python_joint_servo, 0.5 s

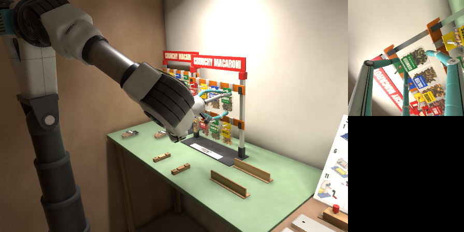R joints 21 61 -67 102 -61 -64 4, 623 -352 291, 98 -20 4, 19 84 -51, 72, tips 0 -27 199, 61 36 200, -25 14 200. Torso joints 529. Base. Camera -272 -926 572, 67 67 -32, 69 -72 -6
arm.servo_j([0.361, 1.059, -1.162, 1.783, -1.073, -1.112, 0.071])
arm.gripper.move(0.072)
arm.move_thumb(0.000, -0.027, 0.199)
arm.move_index(0.061, 0.036, 0.200)
arm.move_middle(-0.025, 0.014, 0.200)
torso.move(0.529)
base.move(0.000, 0.000, 0.000)

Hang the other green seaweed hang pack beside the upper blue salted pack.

arm.servo_j([0.361, 1.059, -1.162, 1.781, -1.075, -1.112, 0.071])
arm.gripper.move(0.086)
arm.move_thumb(0.000, -0.033, 0.199)
arm.move_index(0.068, 0.039, 0.199)
arm.move_middle(-0.032, 0.018, 0.200)
